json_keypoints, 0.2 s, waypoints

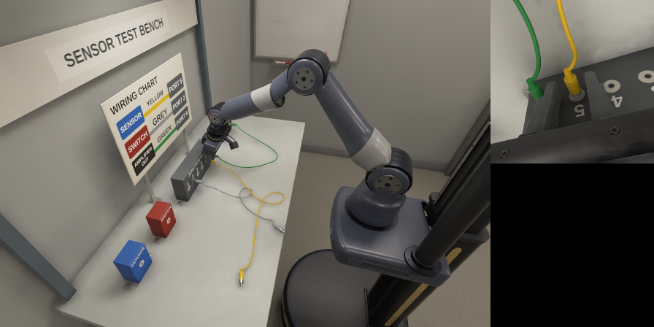R 666 -86 939, 28 1 -96, -1 100 0, 30. Base. Camera 295 638 1583, 23 -73 -64, -96 -28 -2
{"arm": {"points": [632.7, -86.5, 1054.3, 666.0, -111.1, 938.9, 665.7, -60.6, 939.0]}, "base": [0.0, 0.0, 0.000]}

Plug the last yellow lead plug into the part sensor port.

{"arm": {"points": [630.9, -85.6, 1059.3, 664.2, -110.4, 943.9, 663.9, -59.9, 944.0]}, "base": [-0.1, 0.0, 0.000]}
